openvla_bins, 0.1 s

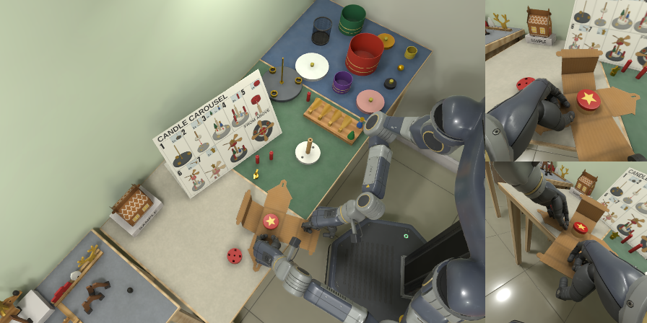R 253 250 1375, -9 63 77, -97 -23 7, 21, tips 16 22 106, 17 72 108, 6 43 74, -10 41 66, -21 39 60. L 89 259 1370, 19 -25 95, 97 19 -14, 3, tips 18 -33 123, 16 -58 124, 6 -44 74, -10 -40 66, -21 -39 59. Base. Camera 1363, -5 -43 -90

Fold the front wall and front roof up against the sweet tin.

126 130 129 128 130 133 56 128 128 128 128 128 128 128 128 128 128 128 128 128 128 128 128 128 128 128 128 128 43 128 129 128 128 127 128 128 128 128 128 128 128 128 128 128 128 128 128
